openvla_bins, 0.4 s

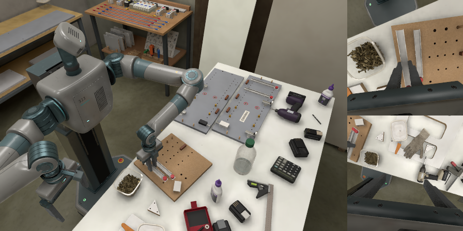R -348 295 852, 2 70 71, -38 66 -65, 122. L -110 267 1276, 3 70 71, 69 -53 50, 21. Base. Camera 1971, -2 -70 -71

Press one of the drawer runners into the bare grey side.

128 128 128 128 128 128 243 146 69 114 126 92 91 0 128 128 128
